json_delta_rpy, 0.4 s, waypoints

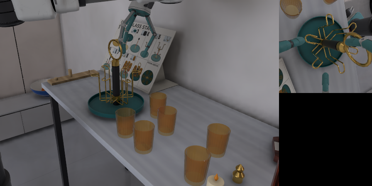R 477 -312 221, -39 8 -92, -26 95 20, 93, tips 0 -54 199, 43 27 200, -47 27 199. Base. Camera -396 -708 482, 84 34 -41, 38 -92 1

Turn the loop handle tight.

{"arm": {"position": {"x": -24.5, "y": 58.7, "z": -0.5}, "rotation": {"roll": 0.1, "pitch": 0.0, "yaw": 25.3}, "grip": 0.54, "thumb": {"thumb_x": 0.0, "thumb_y": -0.2, "thumb_z": 0.0}, "index": {"index_x": 4.9, "index_y": -0.8, "index_z": -1.0}, "middle": {"middle_x": -0.3, "middle_y": 0.1, "middle_z": 0.0}}, "base": {"forward": 0.0, "left": 0.1, "turn_left": 0.0}}
